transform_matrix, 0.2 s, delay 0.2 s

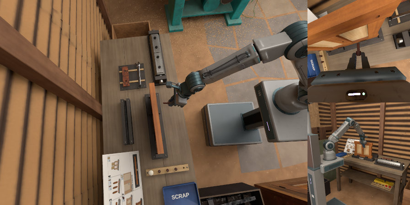R 714 -16 241, 39 11 -92, -10 -98 -17, 15. Base. Camera 819 230 1072, -1 -29 -96, -100 5 0
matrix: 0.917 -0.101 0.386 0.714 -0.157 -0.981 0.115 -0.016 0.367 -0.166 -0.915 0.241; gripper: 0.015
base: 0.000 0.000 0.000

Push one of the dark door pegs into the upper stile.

matrix: 0.855 0.048 0.516 0.730 0.036 -0.999 0.033 -0.079 0.517 -0.010 -0.856 0.265; gripper: 0.000
